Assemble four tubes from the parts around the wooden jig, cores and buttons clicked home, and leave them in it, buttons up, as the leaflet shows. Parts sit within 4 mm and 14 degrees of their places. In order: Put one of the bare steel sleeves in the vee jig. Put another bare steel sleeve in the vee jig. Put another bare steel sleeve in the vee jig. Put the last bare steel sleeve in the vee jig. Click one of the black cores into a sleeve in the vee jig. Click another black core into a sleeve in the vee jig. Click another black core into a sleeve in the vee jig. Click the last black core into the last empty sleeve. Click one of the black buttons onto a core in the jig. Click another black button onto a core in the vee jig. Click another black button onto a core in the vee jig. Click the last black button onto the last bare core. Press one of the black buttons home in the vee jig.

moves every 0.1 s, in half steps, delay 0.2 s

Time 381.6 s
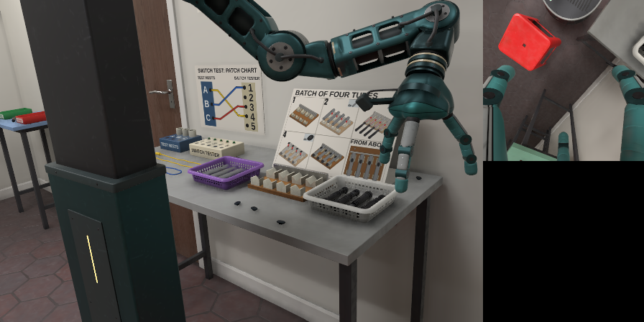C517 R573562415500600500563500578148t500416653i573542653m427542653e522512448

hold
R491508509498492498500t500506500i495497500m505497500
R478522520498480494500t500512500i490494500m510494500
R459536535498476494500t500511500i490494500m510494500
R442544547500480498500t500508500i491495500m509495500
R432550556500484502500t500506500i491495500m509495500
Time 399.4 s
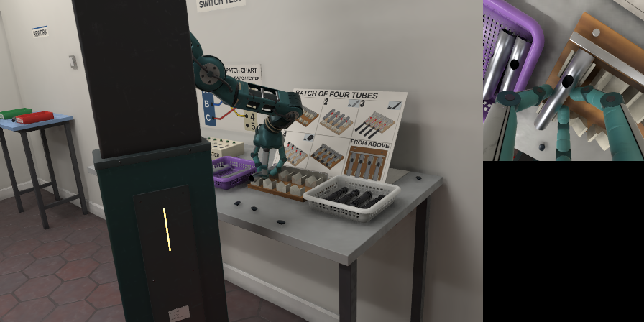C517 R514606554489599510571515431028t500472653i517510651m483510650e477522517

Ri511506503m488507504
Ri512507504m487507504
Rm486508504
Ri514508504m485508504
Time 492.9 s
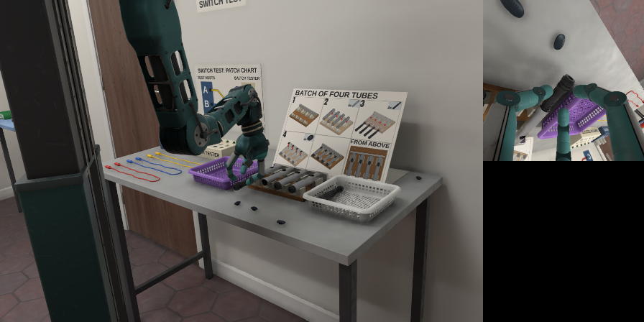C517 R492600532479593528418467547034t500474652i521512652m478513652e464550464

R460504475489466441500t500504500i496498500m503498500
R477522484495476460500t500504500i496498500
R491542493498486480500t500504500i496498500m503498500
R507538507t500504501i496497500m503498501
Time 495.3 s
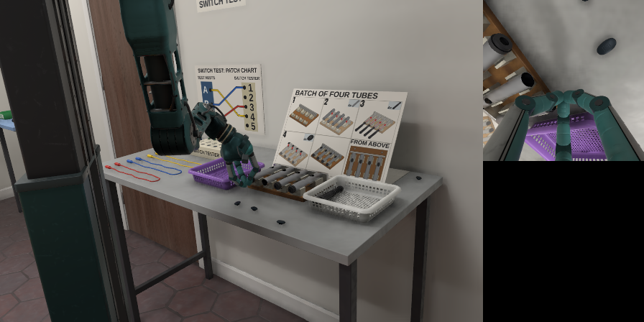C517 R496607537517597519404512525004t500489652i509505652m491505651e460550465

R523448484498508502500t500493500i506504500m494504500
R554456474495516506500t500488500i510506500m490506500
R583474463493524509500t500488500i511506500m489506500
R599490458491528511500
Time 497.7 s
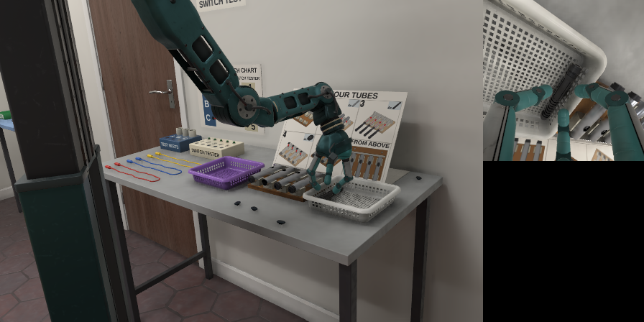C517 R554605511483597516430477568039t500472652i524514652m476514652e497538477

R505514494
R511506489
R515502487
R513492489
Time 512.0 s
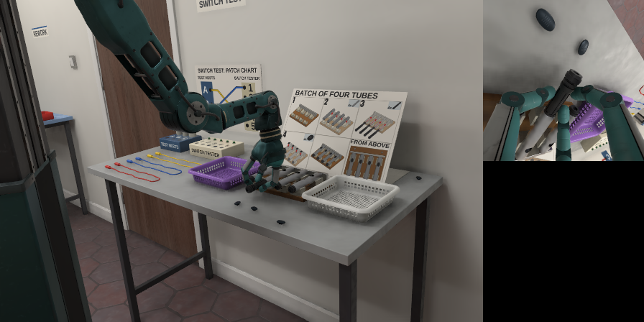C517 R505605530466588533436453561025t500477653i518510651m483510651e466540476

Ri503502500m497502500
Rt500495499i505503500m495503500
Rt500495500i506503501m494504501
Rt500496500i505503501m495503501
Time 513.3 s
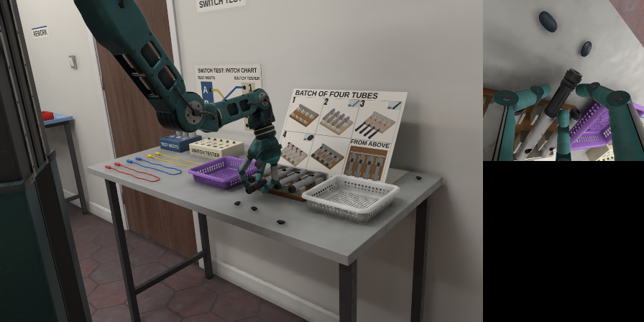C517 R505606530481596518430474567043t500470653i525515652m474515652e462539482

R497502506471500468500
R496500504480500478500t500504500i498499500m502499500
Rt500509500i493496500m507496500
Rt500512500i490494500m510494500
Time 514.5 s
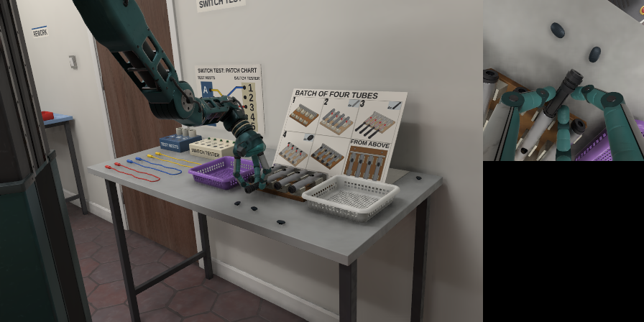C517 R504607531510599491428513568024t500478652i517510651m484509651e458535491

R506496496531500532500
R505496494535500537500
R505496494531500534500
R506498496524500524500
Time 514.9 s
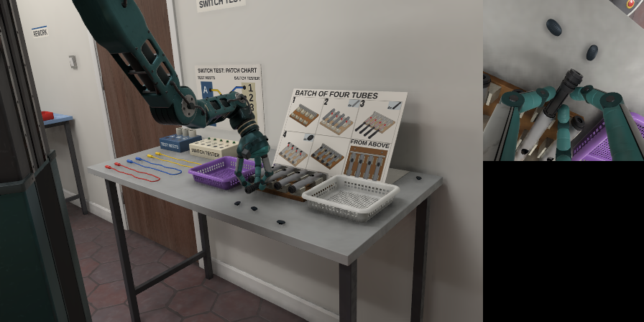C517 R504606531492599507428489569023t500478652i517510651m484509651e461539483

R504498500513500513500
Rt500504499i499499500
Rt500501500i500499500m500499500
Rt500499500i501500500m499500500
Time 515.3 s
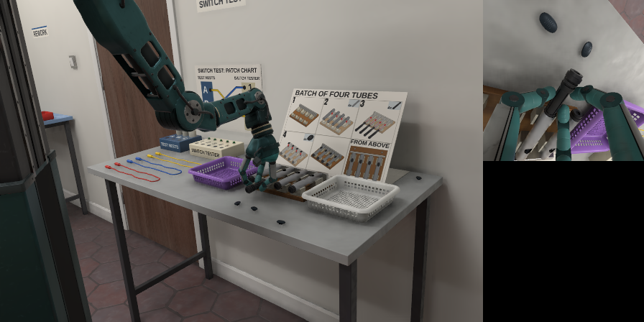C517 R505606530478595521431469566023t500478652i517510651m484509651e463539479

Ri501501500m499501500
Rt500499499i502501500m498501500
Rt500498499i503502500m497502500
Rt500494499i505503500m494504500
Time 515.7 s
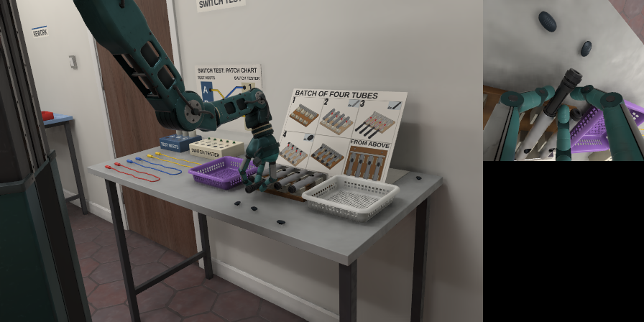C517 R505606531477595521431469566026t500476653i518510651m483510651e463539480

Rt500494500i506503501m493504501
Ri505503501m494503501
hold
Ri502501500
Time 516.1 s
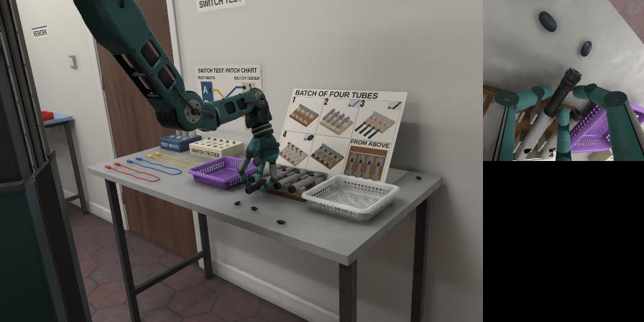C517 R505606531478595521431469566037t500471652i522513652m478513651e463539480

Rm499501500
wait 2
R498500502493500493500
R496502502485500483500
R496502504476500474500
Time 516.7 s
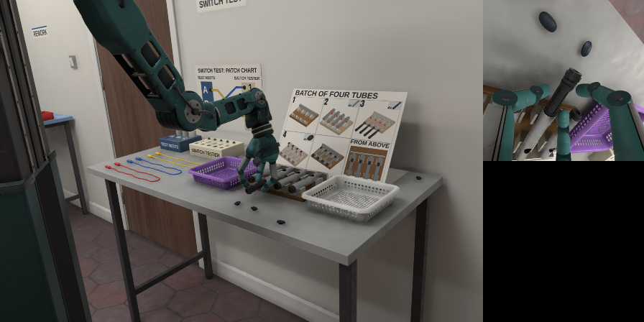C517 R505606531478595521431469566043t500469652i526515652m474515652e463539480

R497502506473500470500
R497500506476500474500
R496502504482500481500t500502500i498499500m502499500
R498500502491500491500t500508500i493496500m506496500
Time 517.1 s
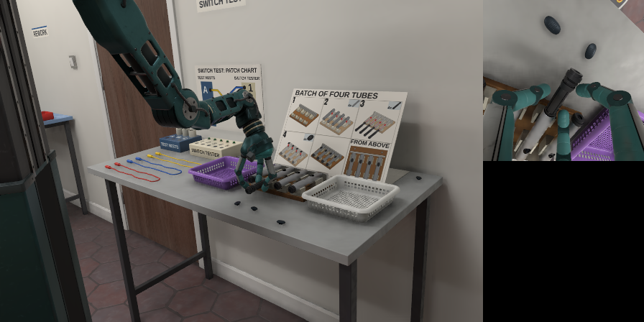C517 R505606531496600504428494569043t500469652i526515652m474515652e459537486

Rt500511500i490494500m510494500
R500500498i493496500m507496500
Rt500501499i498499499m502499499
Rt500501498i498499498m501499498
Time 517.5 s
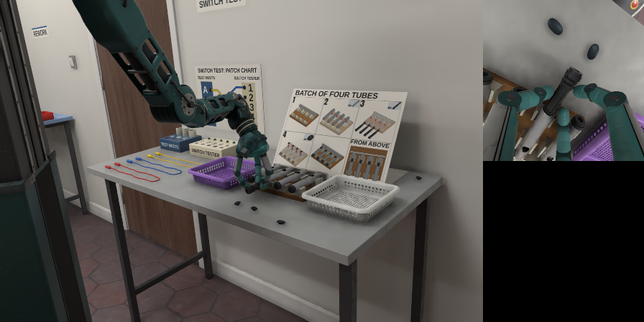C517 R504606531503600498428503569031t500476653i520512652m479512652e459537488

Rt500506498i494496498m505497498
Ri494497498
R500500498500500502500
R502500498509500511500t500506498
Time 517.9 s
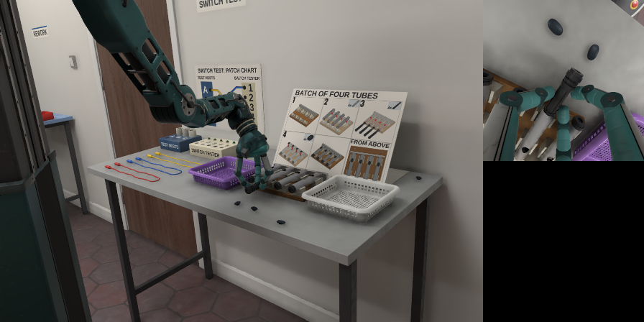C517 R504606531502600498428503569024t500477652i517510652m484509651e459537488

R504498496522500524500m502499499
R507498493535500537500
R509498491546500548500
R509500489553500556500
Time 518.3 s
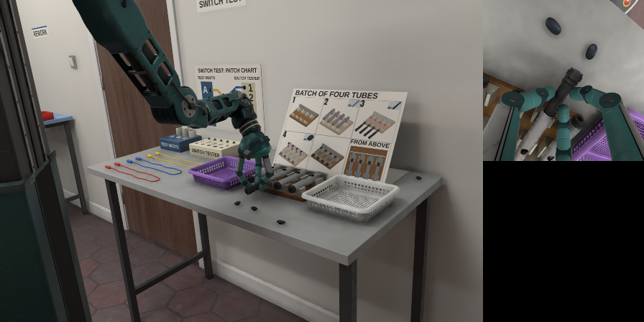C517 R504606531490599509428487569023t500477653i516509651m485509651e462539482

R511500491555500558500
R511502493553500554500
R509504493548500548500
R505504494537500539500
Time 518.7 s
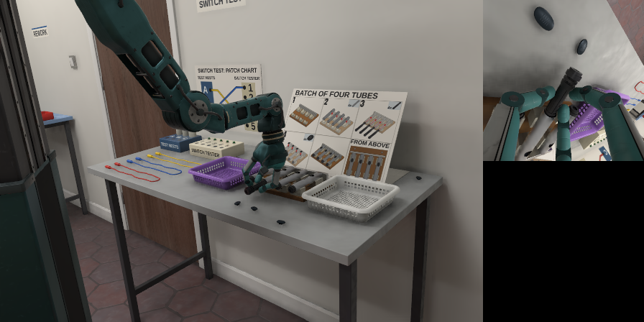C517 R505606530458582539441442556022t500477653i516509651m485509651e470539475

R506502496526502528500
R504500498515502517500
hold
Rt500504499i499500500m500500499
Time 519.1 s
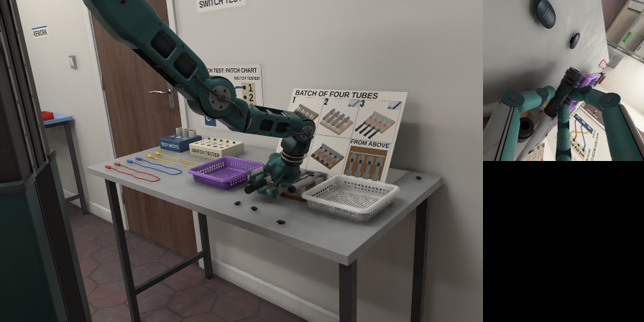C517 R506605530437550560464413534022t500477653i515509651m485509651e486529473

Rt500498499i505503501m495503501
Rt500494499i510506501m490506501
Rt500493500i510506501m490506502
Rt500495500
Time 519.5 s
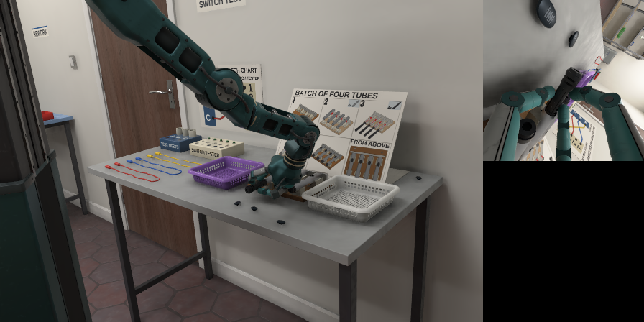C517 R506605529437548561465412533027t500476653i518510652m482510651e487528474

hold
hold
hold
hold
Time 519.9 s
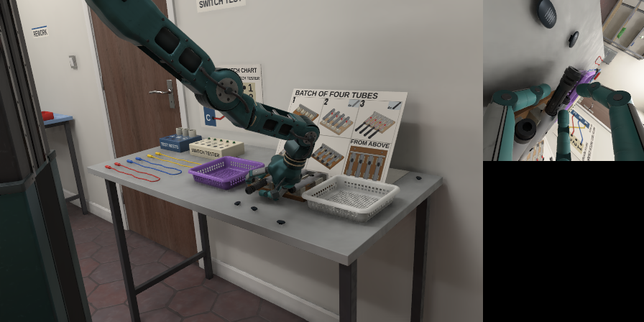C517 R506605530437548561465412533044t500470652i526515652m474515653e487528474

R511490485498498496500
R518480474493496491500t500502500i498499500m503498500
R508480477486494481500t500504500i496498500m505497500
R489486485482492471500t500504500i496498500
R477490490479488466500t500504500i496498500m505497500
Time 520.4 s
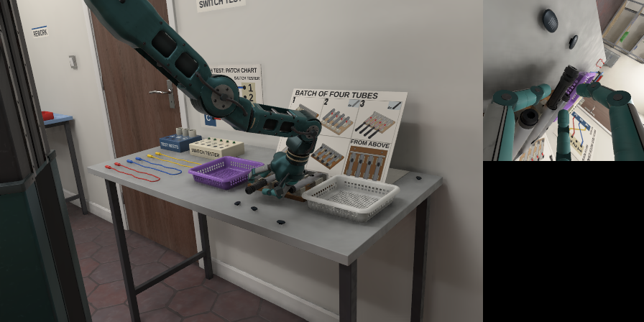C517 R509603525439556556458417537040t500472652i525514652m476514653e481534470

R471490490476484458500t500504500i496498500m505497500
R465488489474482446500t500504500i496498500m505497500
R461488485473478434500t500504500i496497500m505497499
R457492483476474426500t500504500i496497500m505497499
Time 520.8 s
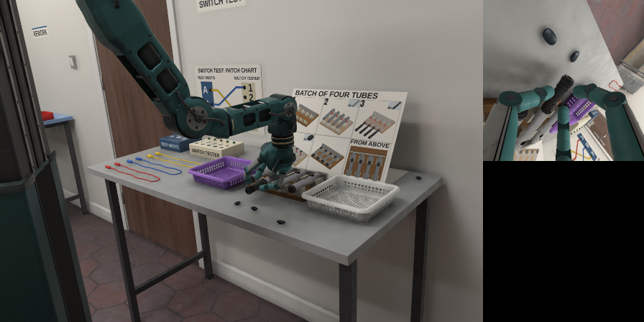C517 R504601522457582538431443544028t500477652i520512652m482511653e464543468

R454496482480470423500t500504500i496497500m505497500
R456500481486470427500t500504500i495497500
R467510487491476441500t500504500i495497500m504498500
R481532491497484464500t500504500i495497500m505497500
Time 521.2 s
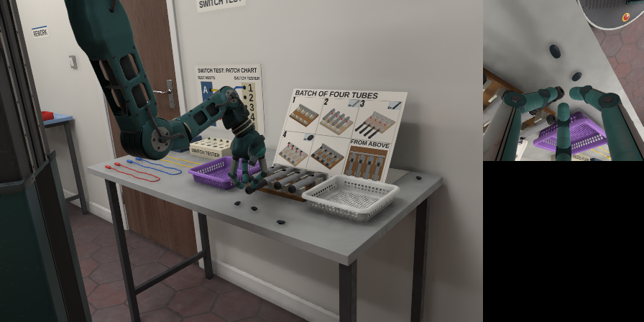C517 R496600518502598520406495532017t500482652i515509653m487507653e442551457

R496544500499490482500t500504500i495497500m505497500
R511534511t500504500i495497500m505497500
R522516526t500504500i495497499m505497499
R533504537t500504500i495497499
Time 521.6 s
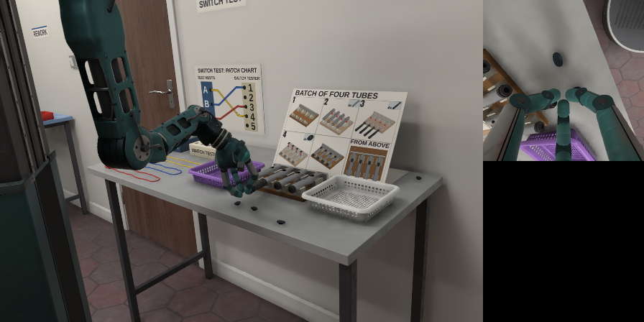C517 R495607518518597518404513525005t500487652i509505653m492504653e438551452

R540500543t500504500
R542498545t500505500
R537498539t500505500i496498499
R528498528t500510494i485491491m515492491
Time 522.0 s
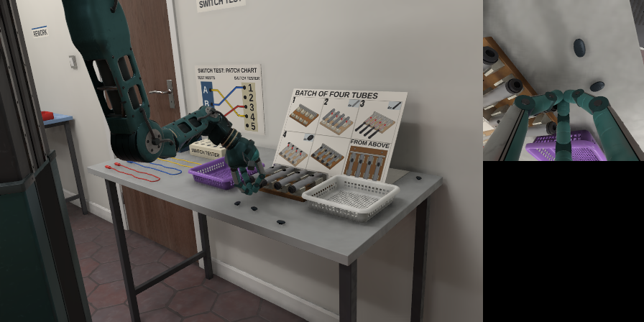C517 R503607526518597519404513525000t500491653i507504653m493504653e444550462

R517498517t500523484i470482475m530483475
R513498513t500533473i460477457m540477457
R509498511i460477457m540477457
Rt500532475
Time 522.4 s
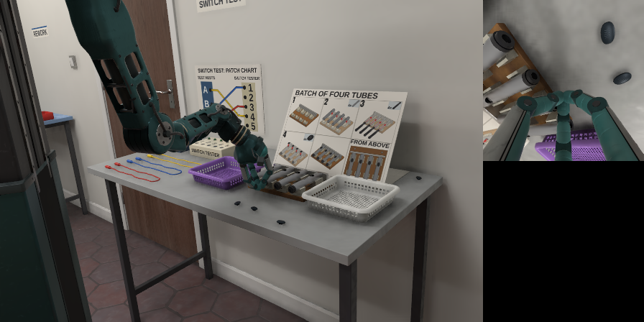C517 R507607531518597519404513525000t500494652i506503653m495503653e447548467

R507498507t500528479i464479464m536479464
Rt500522484i470483473m530483473
Rt500516489i477487481m523487481
R504498504t500513491i480488484m520489484
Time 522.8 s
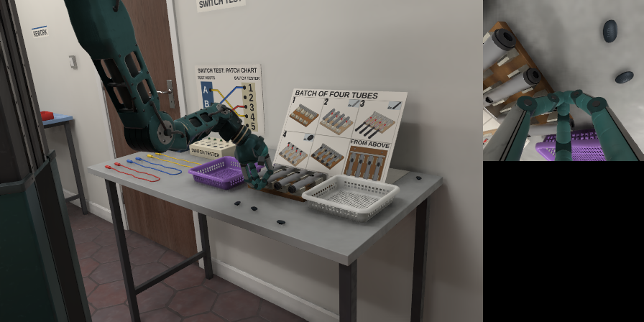C517 R507607531517597518404513524000t500494651i505503653m495503652e448548468

R496498496t500506495i489494491m510494491
R489500489t500495499i503502498m497502498
R485502483t500490501i510506500m490506501
R485492483i509505501
R487470487m494504502
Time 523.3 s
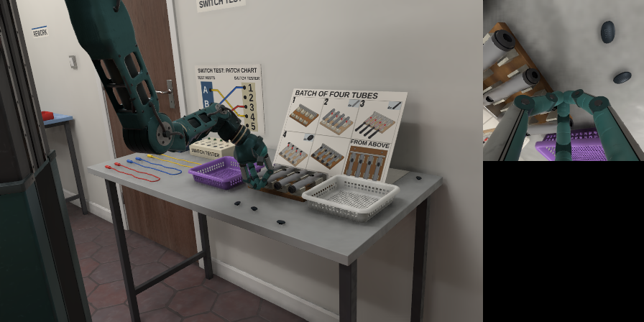C517 R506607530518597519404513524001t500490650i508504651m493504651e446549465

R493454493t500499501i502501501
R498450496t500501500i499500500m501500500
R498460498
R498478498t500501500
